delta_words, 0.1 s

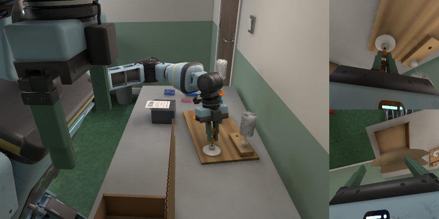R -96 143 236, 0 100 0, 9 0 100, 110. L 167 500 709, 7 97 -24, 96 1 29, 14. Base. Camera 576, -1 47 88, 100 2 0

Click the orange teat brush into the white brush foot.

L down 2 tipaway 0 close 13 B500500500
